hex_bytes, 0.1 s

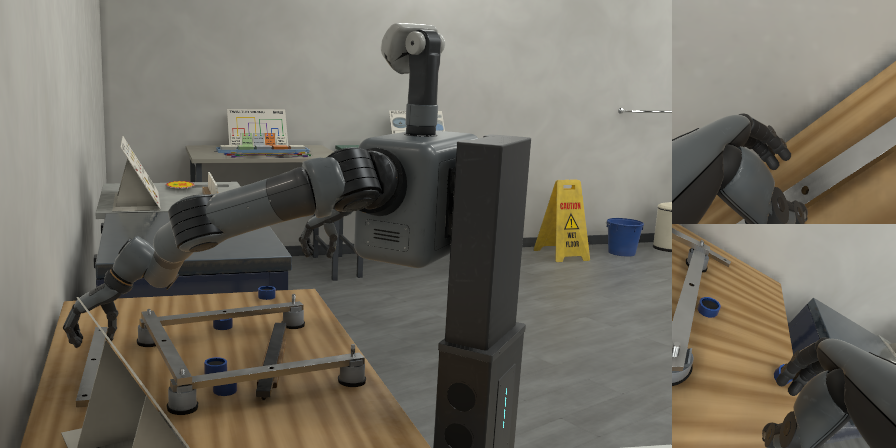R -33 547 2070, 0 100 0, -97 0 24, 44, tips 17 17 123, 26 77 124, 6 77 124, -15 77 121. L -533 639 1624, 0 100 6, 98 -1 21, 50, tips 17 -14 124, 27 -80 124, 6 -80 124, -16 -80 121. Base. Camera 712, 1 22 98, 100 -3 0

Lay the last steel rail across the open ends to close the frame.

8008008008008008008C58008008008008008008008008008008008008007F68438008008007A8800800800800800800800800800800800800800800800
